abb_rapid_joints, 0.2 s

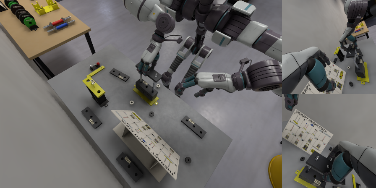R joints 145 35 -106 132 69 -80 101, 580 -3 295, 0 0 -100, 100 -1 0, 50, tips 21 22 153, 30 92 155, 5 92 155. L joints 150 82 -108 123 114 -46 -14, 604 263 384, 18 -24 -95, -58 75 -30, 66, tips 21 -15 153, 30 -101 155, 5 -101 154. Torso joints 435. Base. Camera 985 303 881, -38 -33 -87, -70 72 3
T_ROB_R: MoveAbsJ [144.9,34.7,-106.2,131.9,69.3,-79.7,100.7], vmax, fine, tool0;
T_ROB_R: g_MoveTo 49.5;
T_ROB_R: Set_thumb [21.3,22.0,153.3];
T_ROB_R: Set_index [30.0,91.7,154.6];
T_ROB_R: Set_middle [5.3,92.2,154.6];
T_ROB_L: MoveAbsJ [149.8,81.7,-107.7,123.2,113.8,-45.9,-14.4], vmax, fine, tool0;
T_ROB_L: g_MoveTo 65.9;
T_ROB_L: Set_thumb [21.5,-14.7,153.0];
T_ROB_L: Set_index [30.0,-100.8,154.7];
T_ROB_L: Set_middle [5.5,-101.1,154.2];
Set_torso [434.5];
Set_base [0.0,0.0,0.0];

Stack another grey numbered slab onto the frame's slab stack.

T_ROB_R: MoveAbsJ [142.2,34.0,-108.4,132.7,64.9,-79.1,103.2], vmax, fine, tool0;
T_ROB_R: g_MoveTo 34.6;
T_ROB_R: Set_thumb [24.4,58.9,143.2];
T_ROB_R: Set_index [29.6,67.4,148.7];
T_ROB_R: Set_middle [5.7,78.0,150.5];
T_ROB_L: MoveAbsJ [149.7,81.8,-107.7,123.3,113.8,-45.9,-14.5], vmax, fine, tool0;
T_ROB_L: g_MoveTo 66.1;
T_ROB_L: Set_thumb [21.4,-14.7,153.0];
T_ROB_L: Set_index [30.0,-100.9,154.7];
Set_torso [435.4];
